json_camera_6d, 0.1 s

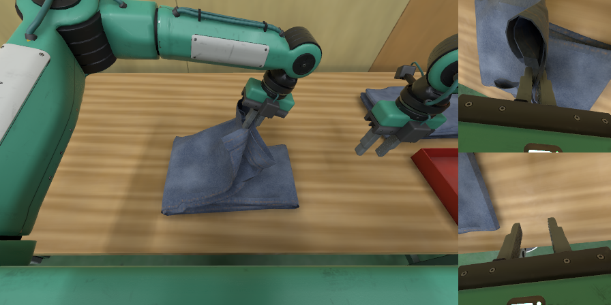R 327 -6 464, -8 61 79, 100 5 6, 40. L 53 -70 536, -37 58 73, 93 22 29, 8. Base. Head 0 52. Camera 1334, 0 -61 -79
{"right": {"position": [0.327, -0.006, 0.464], "rotation": [0.006, -0.788, 0.615, 0.997, 0.053, 0.059], "gripper": 0.040}, "left": {"position": [0.053, -0.070, 0.536], "rotation": [-0.006, -0.786, 0.618, 0.930, 0.224, 0.293], "gripper": 0.008}, "base": [0.000, 0.000, 0.000], "head": [-0.001, 0.907]}

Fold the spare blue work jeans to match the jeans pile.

{"right": {"position": [0.327, -0.006, 0.464], "rotation": [0.006, -0.788, 0.615, 0.997, 0.053, 0.059], "gripper": 0.040}, "left": {"position": [0.085, -0.049, 0.562], "rotation": [-0.006, -0.791, 0.612, 0.908, 0.252, 0.334], "gripper": 0.005}, "base": [0.000, 0.000, 0.000], "head": [-0.003, 0.907]}
